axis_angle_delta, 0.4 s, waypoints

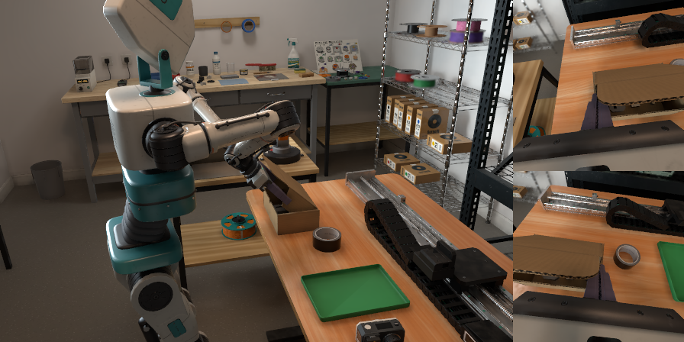R 472 -7 134, 66 -12 -74, -20 -98 -2, 2. L 510 202 133, 66 -12 -74, -17 -99 1, 2. Base. Camera -122 -1246 825, 33 86 -39, 93 -38 -3

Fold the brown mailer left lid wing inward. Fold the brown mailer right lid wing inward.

right position: 0.0 0.0 -0.2; rotation: -0.24 0.96 0.16 0.3; gripper: 0.0
left position: 0.0 0.0 0.0; rotation: 0.44 0.90 -0.01 0.5; gripper: 1.4
base: 0.0 0.0 0.0
